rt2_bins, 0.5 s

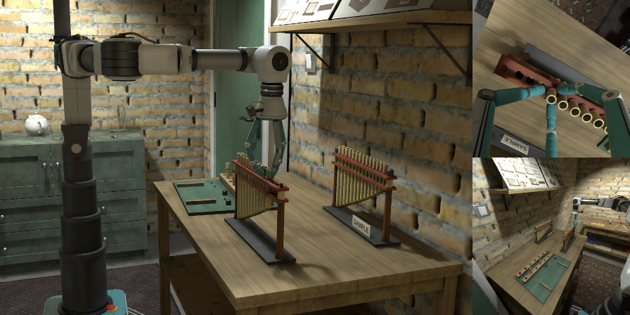R 502 -595 1018, -1 2 -100, -6 100 2, 22, tips 0 -18 200, 15 9 200, -15 9 199. Base. Camera 66 -1854 1333, 26 94 -20, 96 -26 1

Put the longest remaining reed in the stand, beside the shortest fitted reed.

0 132 154 167 128 128 128 222 128 127 128 128 128 128 128 128 128 128 128 128
